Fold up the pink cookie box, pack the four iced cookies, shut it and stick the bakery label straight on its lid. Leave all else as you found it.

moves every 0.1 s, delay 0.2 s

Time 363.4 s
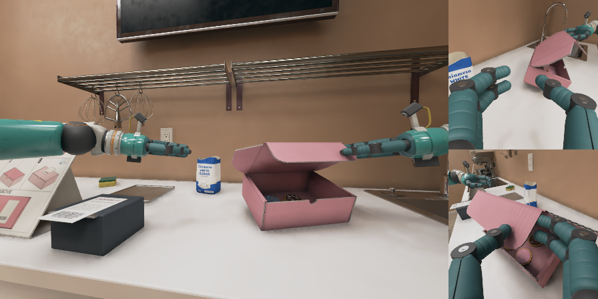C501 R575505349419519555557506582032t500475645i512526647m488522646e622502243 L472506363592514537538500407034t500526645i512475646m488475646e386501274 E509502

R497499515491500498500
R497500514492500497500
R497500512493500498500t500503499
R497500510494500498500
R498499508493500498500
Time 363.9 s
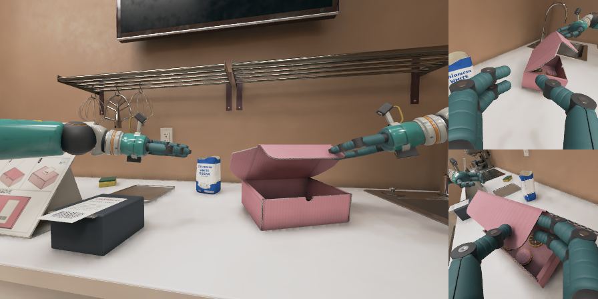C501 R573505357419530551557518580032t500475645i512526647m488522646e615495253 L472506363592514537538500407034t500526645i512475646m488475646e386501274 E509502

R498497507491500497500i500494499
R498495507489500497500
R498492508486500497500
R498491507484500496500
R498493504489500497500t500504500
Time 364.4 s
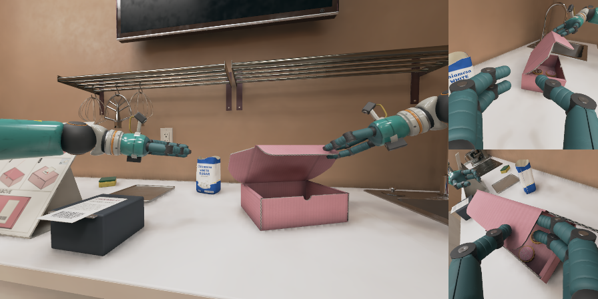C501 R573503360421542544558530576031t500475645i512525647m488522646e607487262 L472506363592514537538500407034t500526645i512475646m488475646e386501274 E509502

hold
hold
Ri500496498
Rt500503499
hold
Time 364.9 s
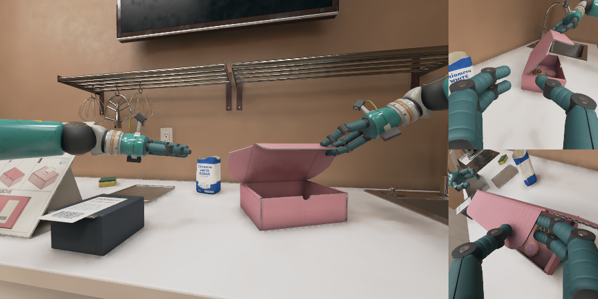C501 R572501361422548539559536572031t500476646i512525647m488522646e601482266 L472506363592514537538500407034t500526645i512475646m488475646e386501274 E509502

R502500501t500500499i500498498m500504500
R506499502t500499500i500498499m500505501
R509497501t500496500i500500499m500506501
R511494499t500496500i500501500
R512490496t500494500i500504500m500505500
R513487493t500495500i500504500
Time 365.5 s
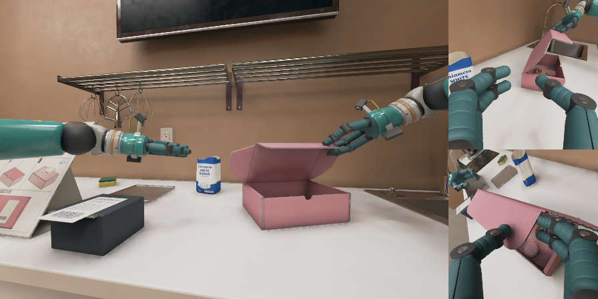C501 R575500361422548539559536572037t500472645i512526646m488527647e599480267 L472506363592514537538500407034t500526645i512475646m488475646e386501274 E509502

R517487489i500504501
R521488485
R524493478t500502500i500499501m500498500
R523498470t500511498i500492499m500491499
R517500472t500503500i500498500m500497500
